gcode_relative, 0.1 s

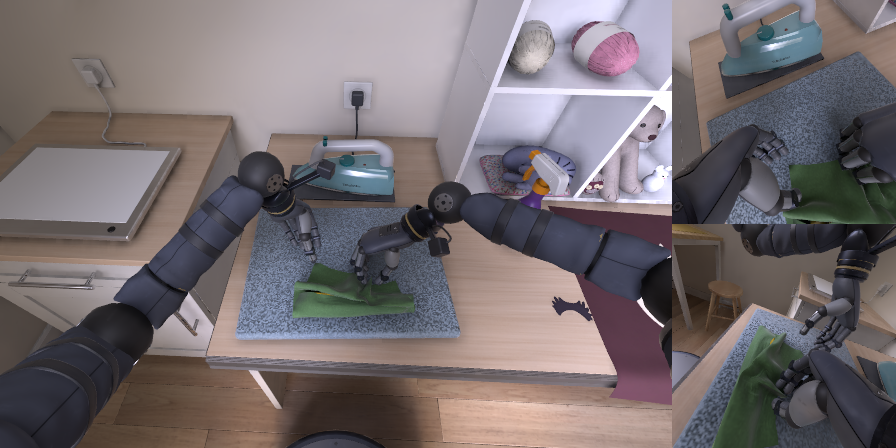R 465 -74 789, -26 9 -96, 21 98 3, 14, tips 15 33 124, 21 61 125, 4 62 126, -13 62 122, -28 64 109. L 519 47 817, -47 -30 -83, -87 0 49, 50, tips 15 -14 124, 21 -79 125, 4 -80 125, -13 -80 122, -27 -82 109. Base. Head 0 50. Camera 127 0 1368, 64 0 -77, 0 -100 0

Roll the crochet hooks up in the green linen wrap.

T1 G91 G1 X-0.2 Y0.0 Z-0.5 A0.0 B0.0 C0.0 S10.9
T1 M100 (thumb) -0.2 1.1 -0.4
T1 M100 (index) 0.0 -1.5 -0.4
T1 M100 (middle) 0.0 -1.9 -0.6
T1 M100 (ring) 0.0 -2.9 0.0
T1 M100 (little) 0.1 -2.8 0.2
